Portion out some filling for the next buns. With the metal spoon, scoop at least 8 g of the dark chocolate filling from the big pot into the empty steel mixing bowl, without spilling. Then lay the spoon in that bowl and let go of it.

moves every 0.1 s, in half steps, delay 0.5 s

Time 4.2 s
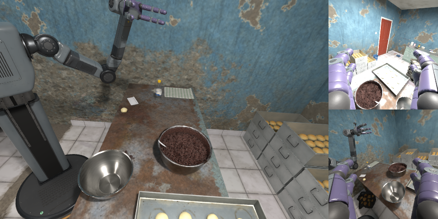C534 R390558310570507571568522430151t522413676i522587676m478587676r478413676e272615315 L483508448569507428429489431151t522588676i522412676m478412676r478588676e408605503

L512556497495498520500t500488500i500512500m500512500r500488500
L517580493493496527500t500488500i500512500m500512500r500488500
L521594492493494533500t500491500i500511500m500511500r500489500
L525602491493492535500t500494500i500511500m500511500r500489500
L523604492493492535500t500495500i500511500m500511500r500489500
L523604492493490535500t500495500i500511500m500511500r500489500e468530490
L522604490493488535500t500493500i500511500m500511500r500489500e470528490
L524602489495488535500t500492500i500511500m500511500r500489500e472524495
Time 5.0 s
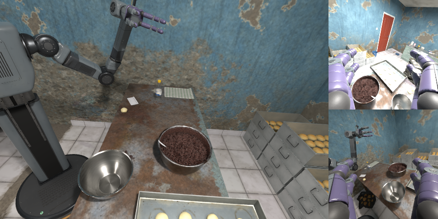C534 R390558310570507571568522430151t522413676i522587676m478587676r478413676e272615315 L485519447569513429432478430134t522577676i522423676m478423676r478577676e404610502

L525604491495488535500t500492500i500512500m500512500r500488500e474520497
L523604492493486535500t500491500i500512500m500512500r500488500e474518495
L523604492493484535500t500491500i500512494m500512494r500488494e476518494
L522602490495482533500t500491500i500512488m500512488r500488488e479516493
L524604489496482532500t500491500i500513481m500513481r500487481e481514493
